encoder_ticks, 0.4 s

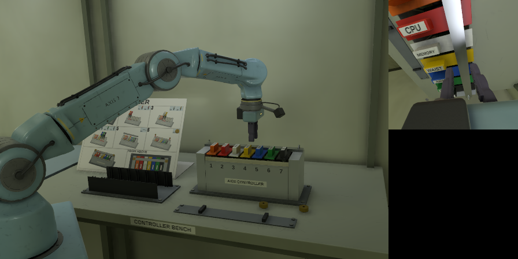R joints -18 61 -7 42 -20 91 -149, 734 186 174, 0 0 -100, 72 70 0, 30. Torso joints 582. Camera 124 -851 482, 36 90 -23, 92 -38 -5
1848,2746,1969,2531,1816,3084,358,30,582

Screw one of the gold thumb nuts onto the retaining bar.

1922,2713,1956,2574,1829,3071,394,38,582
